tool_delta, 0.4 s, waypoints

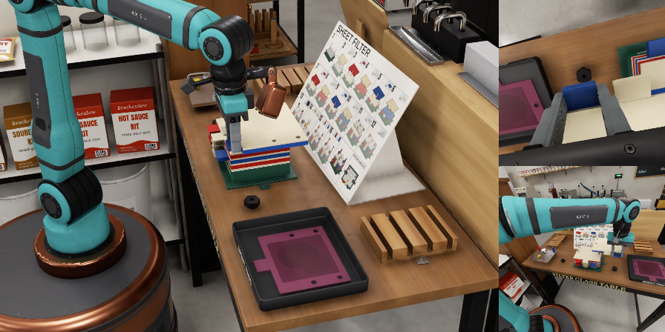R -64 726 1278, 1 100 -1, -22 1 98, 35. Camera 897, -2 52 85, 100 4 0

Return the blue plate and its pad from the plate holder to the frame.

R504627508500498500465
